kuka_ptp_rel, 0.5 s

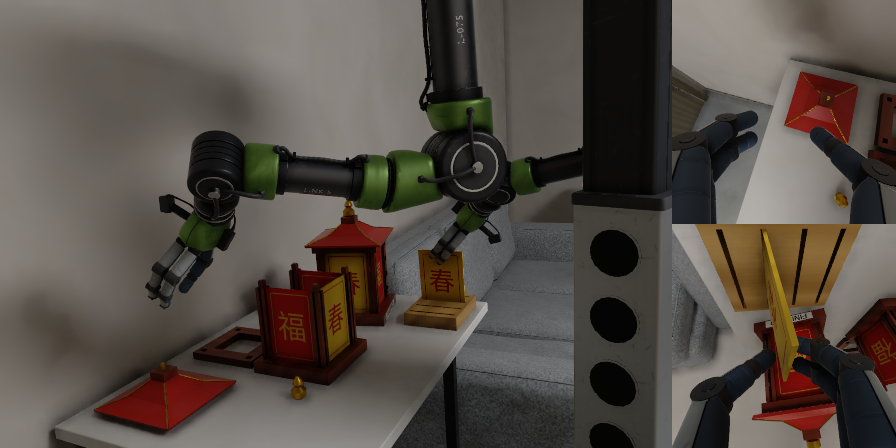R joints -17 -28 105 -45 -43 -61, 412 -146 946, 54 36 -76, -48 87 7, 14, tips 0 -16 146, 12 15 147, -12 15 147. L joints 60 -10 111 45 -90 54, 371 522 1048, 43 39 -82, 56 -82 -10, 51, tips 0 35 146, 12 -34 146, -12 -34 147. Torso joints 841. Base. Camera -460 856 1299, 77 -61 -19, -64 -77 -8

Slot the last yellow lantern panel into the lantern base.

R: GRIP(0.0)
R: SET_thumb({thumb_x 0.0, thumb_y 11.9, thumb_z -1.3})
R: SET_index({index_x 0.0, index_y -11.0, index_z -0.8})
R: SET_middle({middle_x 0.0, middle_y -11.0, middle_z -0.8})
L: GRIP(51.9)
